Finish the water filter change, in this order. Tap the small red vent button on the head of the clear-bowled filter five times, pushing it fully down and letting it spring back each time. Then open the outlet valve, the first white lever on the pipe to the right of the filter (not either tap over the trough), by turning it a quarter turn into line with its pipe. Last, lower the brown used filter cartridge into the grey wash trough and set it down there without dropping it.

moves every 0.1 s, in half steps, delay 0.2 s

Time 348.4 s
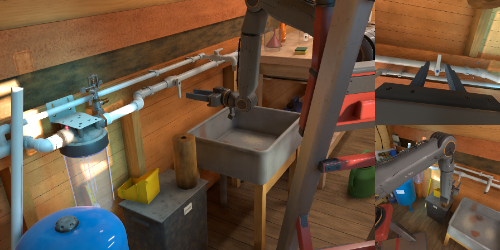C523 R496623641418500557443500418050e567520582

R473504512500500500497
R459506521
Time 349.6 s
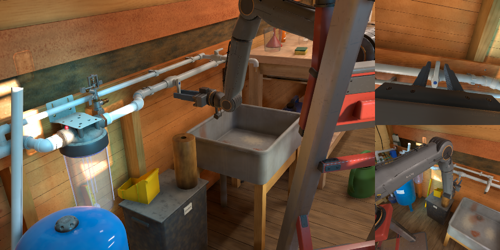C523 R481625649418500557443500418042e562526581

R500500500500500500479
hold
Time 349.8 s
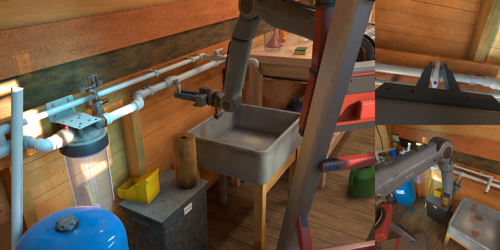C523 R481625649418500557443500418021e562526580

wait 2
R502500504508500495500
R506500506517500489500
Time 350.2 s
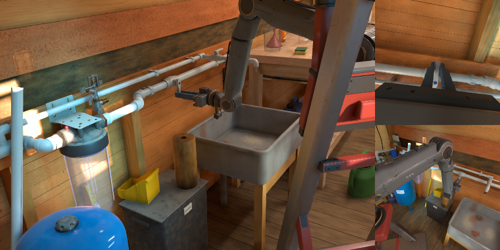C523 R481625649418500557443500418018e562526581

R509498513525502484500
R511496517529502480500
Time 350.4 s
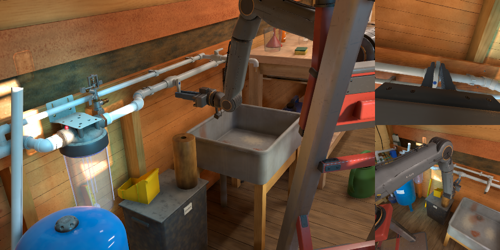C523 R481625649417500556444504418018e562526581

R513494519534502476500
R513492519534502476500
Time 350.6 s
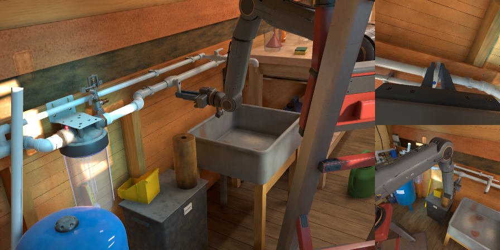C523 R482625650417500556444515418018e562526581

R511490517534500476500
R511488517533500478500
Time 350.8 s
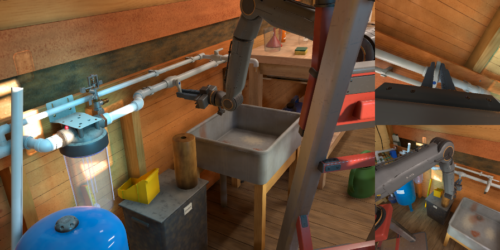C523 R483624652418500557446529421018e563526582

R511488517533500478500
R511486517533500478500
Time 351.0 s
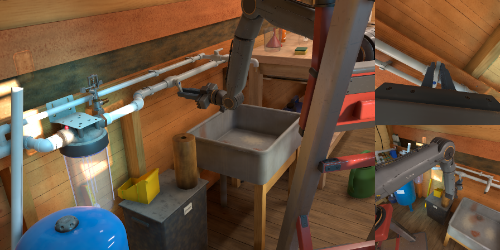C523 R484624653418500557449543425018e564526582

R511484515533500478500
R509482515533502478500
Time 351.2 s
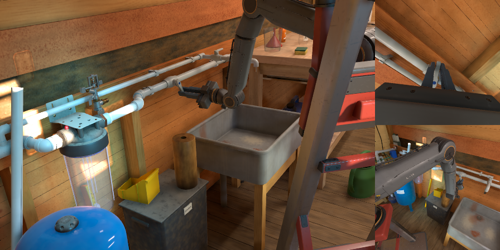C523 R485623655418500557453555431018e565525583

R509482515535502478500
R507480512536500476500
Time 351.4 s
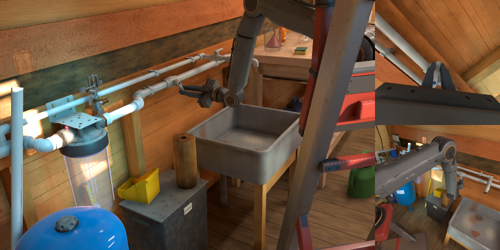C523 R486622656418501557458566438018e567524583

R507480512533500478500
R505478510533500478500
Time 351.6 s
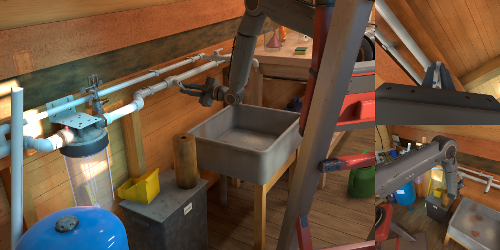C523 R487621657418501557464576447018e567523584

R505478510533500478500
R503478508533500478500
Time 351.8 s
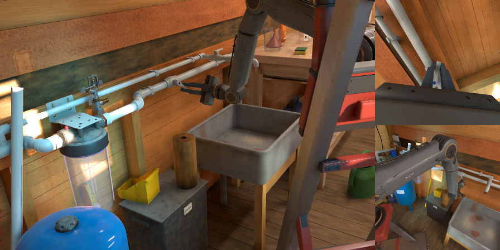C523 R487619658418501557470585456018e568522584

R504476506533500478500
R502476506533500478500
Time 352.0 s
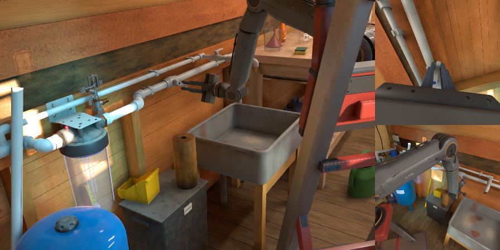C523 R488618659418501557478592466018e569521584

R502476504533500480500
R500476502533500480500
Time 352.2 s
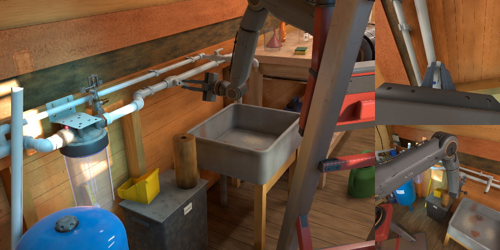C523 R489616660418501557486596478018e570519583

R498478502531500482500
R498480500527498484500
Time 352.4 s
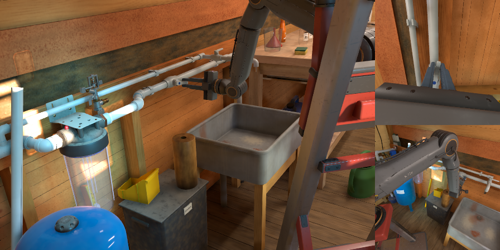C523 R489614660418501557494599489018e570518583

R498484500521498487500
R496486498517498491500
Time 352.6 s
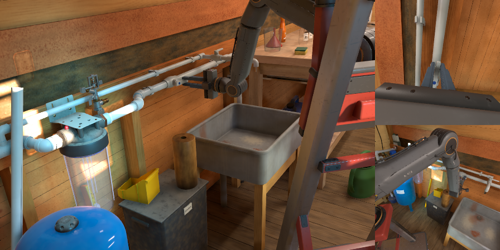C523 R489612660418501557501600500018e571516583

hold
hold
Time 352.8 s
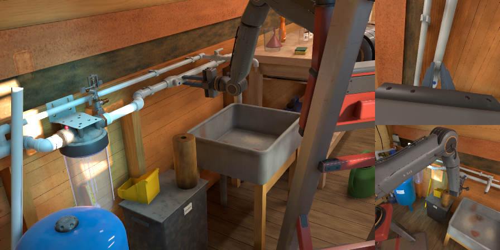C523 R489611660418501557506600506018e571515582

hold
R498494500500500504514
R498498500491500509522
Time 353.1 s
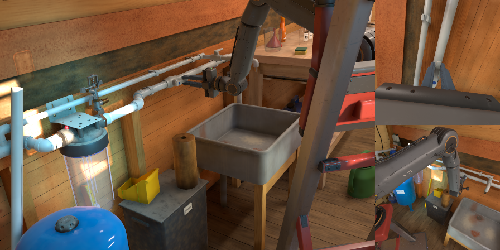C523 R489611660418501557506600506018e571515582

R498500500493498510500
R496500498498498506500
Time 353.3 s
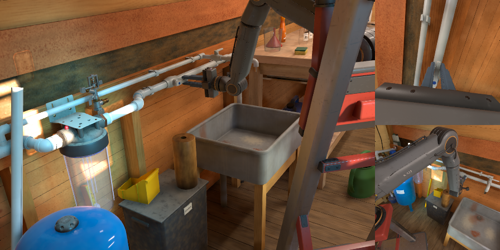C523 R489611660418501558505600504018e571515582

hold
R504504496498500500507
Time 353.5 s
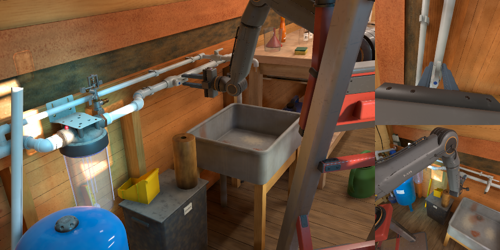C523 R489611660418500557502600502038e571516582

R519504487498502500500
R534504474494502502511
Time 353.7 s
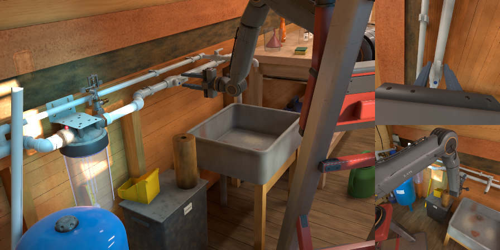C523 R488611660418500557501600502047e571516582

R542508467484506507500
R542512467473510510512
